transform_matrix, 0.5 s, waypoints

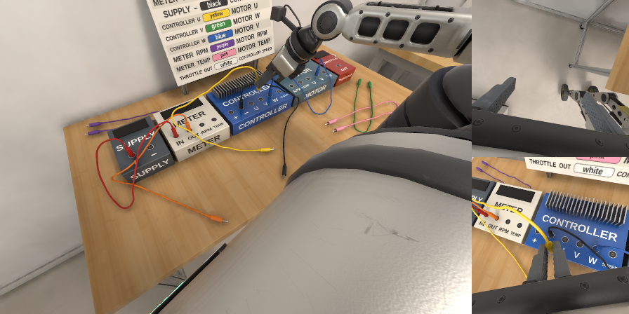R 398 -424 166, 56 21 -80, 35 -94 0, 11. L 294 429 216, 20 -3 -98, -15 -99 0, 110. Base. Head -43 54. Camera 93 -49 477, 43 -39 -81, -68 -73 0
right matrix: 0.750 0.349 0.562 0.398 0.278 -0.937 0.211 -0.424 0.600 -0.002 -0.800 0.166; gripper: 0.011
left matrix: 0.970 -0.147 0.195 0.294 -0.144 -0.989 -0.032 0.429 0.198 0.003 -0.980 0.216; gripper: 0.110
base: 0.000 0.000 0.000
head: -0.745 0.950

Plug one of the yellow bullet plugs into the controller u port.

right matrix: 0.665 0.120 0.737 0.433 0.080 -0.993 0.090 -0.442 0.742 -0.001 -0.670 0.136; gripper: 0.001
left matrix: 0.970 -0.147 0.196 0.294 -0.143 -0.989 -0.032 0.429 0.198 0.003 -0.980 0.216
